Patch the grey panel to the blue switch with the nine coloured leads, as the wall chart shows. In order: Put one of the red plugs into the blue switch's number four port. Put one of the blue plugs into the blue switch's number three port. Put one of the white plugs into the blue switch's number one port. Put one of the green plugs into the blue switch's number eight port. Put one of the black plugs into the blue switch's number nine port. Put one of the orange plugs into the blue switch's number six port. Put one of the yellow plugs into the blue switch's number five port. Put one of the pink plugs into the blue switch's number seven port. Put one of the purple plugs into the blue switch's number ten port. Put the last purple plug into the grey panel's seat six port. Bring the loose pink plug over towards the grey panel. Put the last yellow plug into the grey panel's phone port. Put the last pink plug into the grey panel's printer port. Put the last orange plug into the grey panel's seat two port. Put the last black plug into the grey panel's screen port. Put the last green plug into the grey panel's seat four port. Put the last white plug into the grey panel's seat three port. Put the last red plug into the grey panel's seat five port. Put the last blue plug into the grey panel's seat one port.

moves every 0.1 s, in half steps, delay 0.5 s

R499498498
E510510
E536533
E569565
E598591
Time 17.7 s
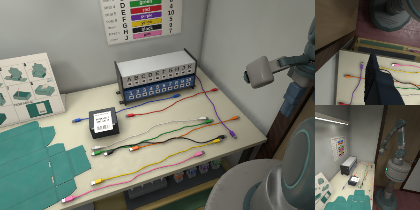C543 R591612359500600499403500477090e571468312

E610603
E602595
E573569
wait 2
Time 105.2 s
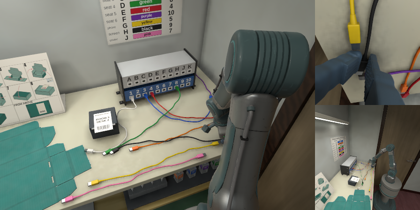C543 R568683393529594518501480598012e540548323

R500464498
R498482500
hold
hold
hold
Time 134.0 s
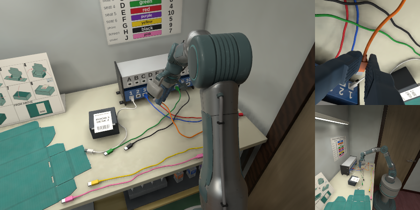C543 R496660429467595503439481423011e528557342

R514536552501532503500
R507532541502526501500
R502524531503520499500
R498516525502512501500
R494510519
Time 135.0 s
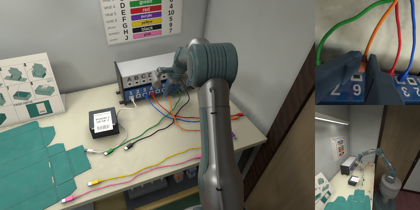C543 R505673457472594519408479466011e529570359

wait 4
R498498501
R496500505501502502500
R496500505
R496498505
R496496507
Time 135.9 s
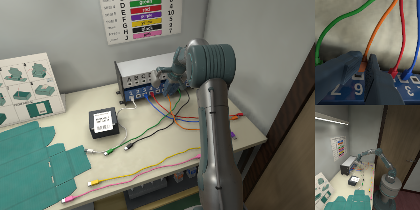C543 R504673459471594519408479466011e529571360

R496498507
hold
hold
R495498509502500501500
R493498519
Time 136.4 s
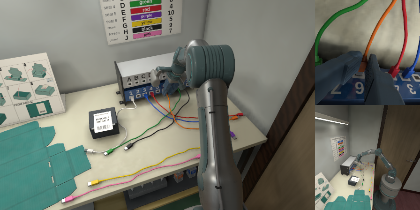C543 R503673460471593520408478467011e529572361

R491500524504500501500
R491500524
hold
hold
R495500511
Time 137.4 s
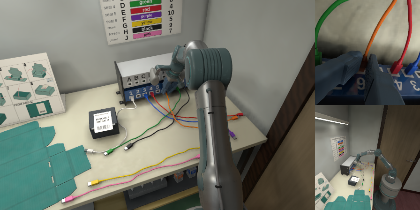C543 R502673463470594519408478467011e528576364

hold
R499498498500500500510
R499498498498500499504
hold
R499498496500500500500
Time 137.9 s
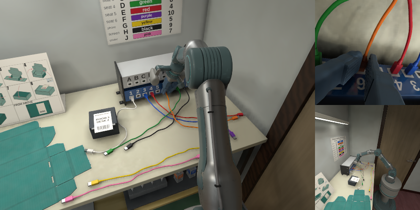C543 R502673463470593520408478466011e528574363

hold
hold
R499488498
R499476496
R508462486500504500500
R521454471500512500500
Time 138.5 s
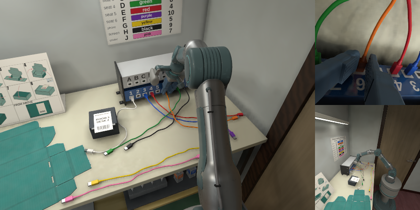C543 R502674463470593520408478467015e528574363

R529456454500524500523
R532468444500532498500
R534478439500538498500
R536484438498538500500
R538488436498538500500
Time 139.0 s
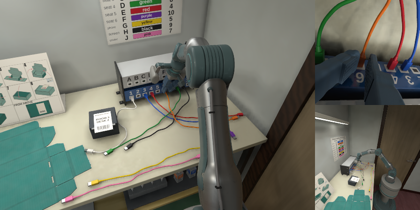C543 R503669461471593520408478469015e529572361

R539494437498538498500
R539496436500540498500
R539500437500540498500
R540502435498538499500
R540502435497538499500
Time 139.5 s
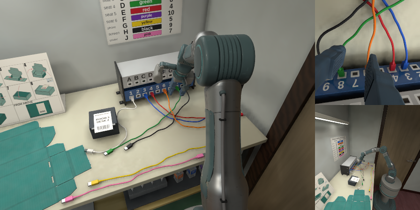C543 R512662446478593528402478498038e531559345

R541502434499538498500
R540504434499538498500
R540504436497540499500
R541504435497540499500
R541504435500540500500
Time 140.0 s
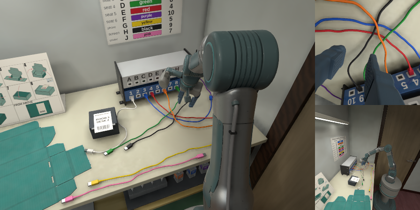C543 R523662430491594533408479533038e532551330

R540504434499538499500
R541506434499538499500
R541508435498540499500
R540510435498540499500
R537512436497540501500
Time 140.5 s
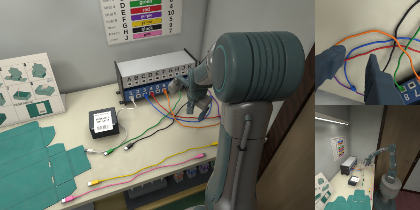C543 R534664413503594534426480564038e533546317

R538516436497538501500
R538518438498538499500
R529516447499532497500
R521512462498522499500
R511506478500514500500
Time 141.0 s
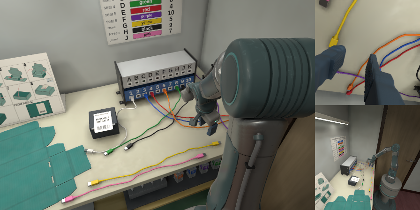C543 R544666398514594531450480584038e534543306

hold
R500498498
hold
hold
hold
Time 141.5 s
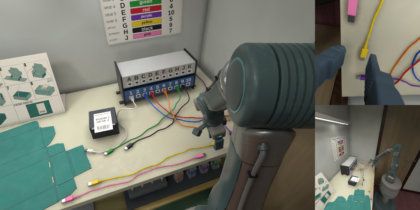C543 R552671383522595524478481596038e534543301

R501514506500496500483
R504530515500494500500
R505538519498494500500
R505538517500494500500
R502536511
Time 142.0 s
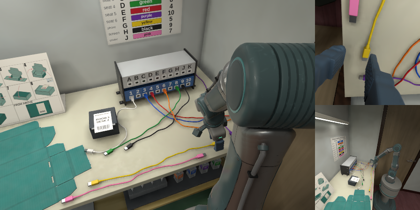C543 R553671383523594524479481596038e534543301

R502530502500498500500
R500520498
R501514496
hold
R501506496
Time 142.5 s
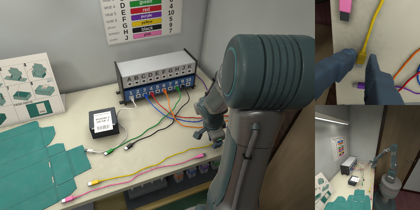C543 R554678387522595524475482595021e535544311

R501506496500500500492
hold
hold
hold
R501506496498500500493
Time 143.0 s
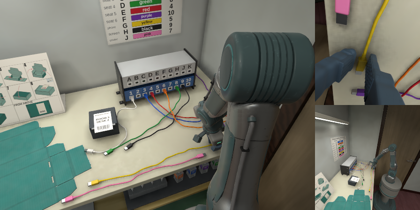C543 R554683387522595525474481595021e536546316

R501506496498500500493
R501506496498500498494
hold
R501496496
R501480496
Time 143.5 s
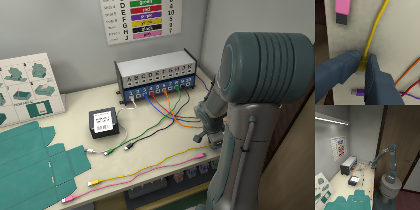C543 R554683387521594525474481595014e536546316

R498462498
R499454496
R498464498
hold
hold
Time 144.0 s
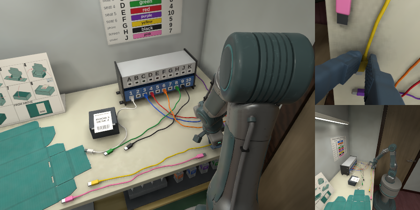C543 R554683387522594524474482595012e536546316

R500498498
hold
R500486498
R498468502502498500500
R490446510502492500500
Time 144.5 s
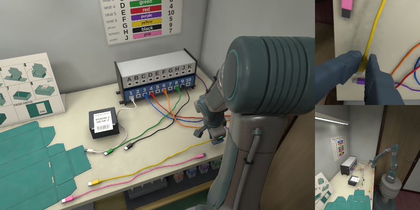C543 R554676387522594524474482595012e535544308

R476428523500482500500
R464430541500472500500
R454450552501466502500
R451474557503462503500
R447490558504460502500
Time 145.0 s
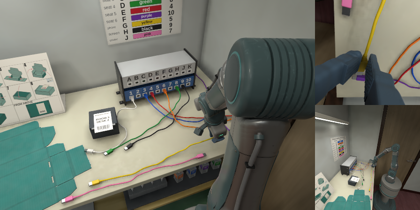C543 R554671388522594525473481594012e535543306

R447496556504460502500
R448500555503460502500
R449500555503460502500
R449502556503460503500
R449502557500460503500
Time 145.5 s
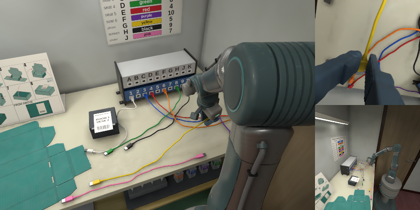C543 R543659400513594531448480583012e534543302

R448500556500460503500
R448500554502460503500
R449500554504460502500
R449500555502460503500
R448500554502460504500
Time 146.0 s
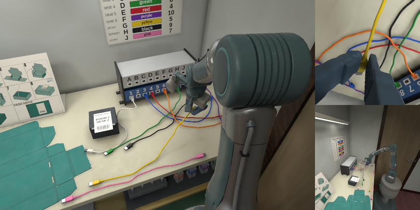C543 R529659415500594535422478558012e533545313

R450502552501460504500
R451506551501460504500
R454512550500460502500
R457520549502460502500
R460526546502460504500
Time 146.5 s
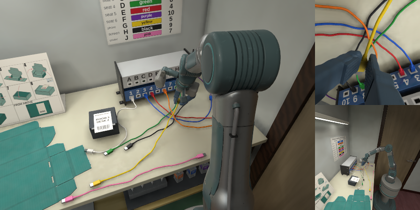C543 R517660429487594533407477530012e531549327

R463532544500462504500
R468534540500466502500
R474534533502472502500
R483526527502480502500
R489514522502490500500
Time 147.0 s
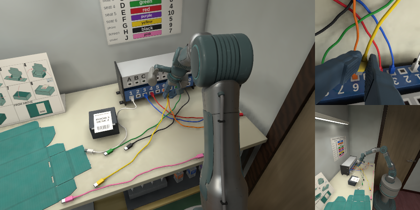C543 R503664444473593525404475491012e529558343

R493506517500496500500
hold
hold
hold
R498498501501500502500
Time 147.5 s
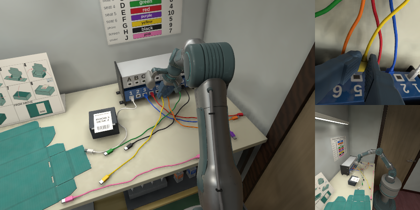C543 R496673454466592516410472467012e527569358

R496498505502500507500
R496498505
R498496506
R496496507
R496498507
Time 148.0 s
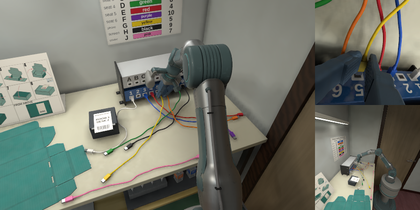C543 R495673456465592516410472466012e527571360

R497498503
hold
R499498502
hold
R499498504
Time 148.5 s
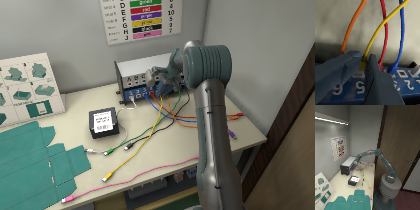C543 R494673458463591517411470466012e527573361

R497498510502500501500
R495500517
R491500523504500501500
R491500523504502501500
R491500522
hold
R497500510
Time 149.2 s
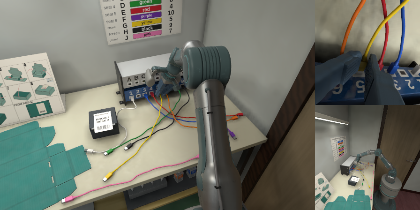C543 R494673459463591516411470465012e527574362

R498498506
R500498500502500499500
R501498496
R501498496
hold
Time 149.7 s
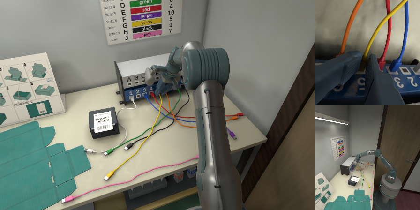C543 R493673460462591516411469466012e527576364

R501498496
hold
R501498496500500500510
R501498496500500500504
R499496496
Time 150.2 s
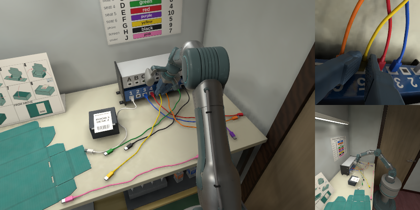C543 R493674460463591517411470465012e527575363

R503484497
R510472493500502500500
R517456476501508498500
R525454462499516498522
R523462459501520498500
R519480461501520496500
R515488462501520496500
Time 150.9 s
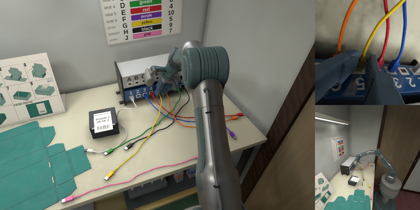C543 R493673460463591517411470465016e527574363

R514488464499520496500
R515488461498520496500
R515492463500520496500
R516492463500520496500
R516494462500520496500
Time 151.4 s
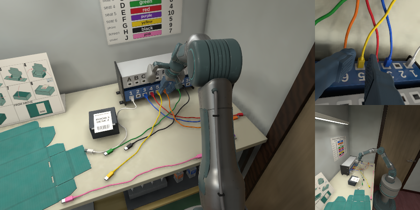C543 R499664452467592522407472477032e528564352

R515494462500520496500
R516496461500520496500
R516496460498520496500
R517498461497520496500
R518498460499520496500
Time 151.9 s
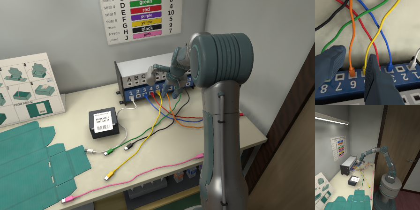C543 R503662442475593528403475495038e528557341

R516500460499520496500
R515500459499520496500
R516502460499520496500
R517502461499520496500
R517502460497520497500
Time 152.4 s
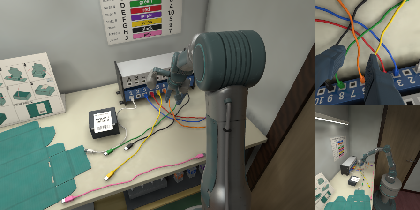C543 R507662432483594531403478514038e529552332

R517500461497520499500
R517500460499520498500
R516500459498520496500
R517500459498520496500
R516502460498520497500
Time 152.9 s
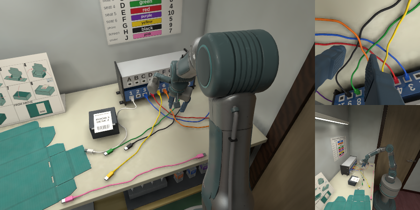C543 R512662422492594533407481531038e529548323

R517502459498518497500
R516502460498518497500
R518500460498520497500
R517500459496520498500
R515502459496520498500
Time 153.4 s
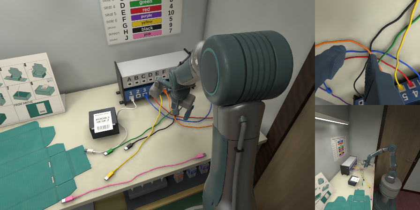C543 R516663412500595532414484549038e529546316

R516502458497520497500
R516504459497520497500
R516502460497520497500
R516504461497520497500
R516504459497520497500
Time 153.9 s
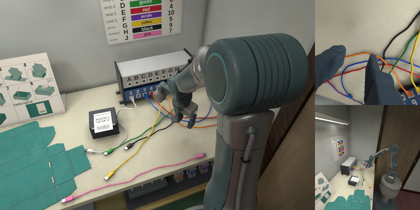C543 R521664402508595530424487563038e530544309

R515506458497520498500
R515506459497520498500
R516508458497522498500
R521512447494528499500
R524516438494532499500
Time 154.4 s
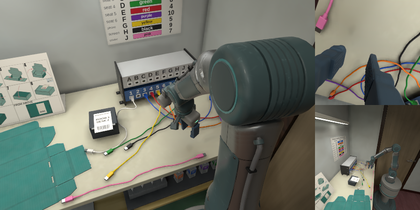C543 R525665392516595525436490577038e531543304

R521516445495528497500
R514510462496518498500
R506504483498508499500
hold
hold
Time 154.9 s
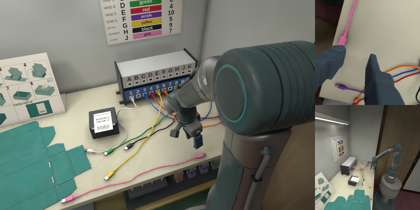C543 R529668380522596518454494588038e531543300

hold
R501506515500504500519
R502516532502506501500
R500530540502504501500
R501540532502504501500
R501540517
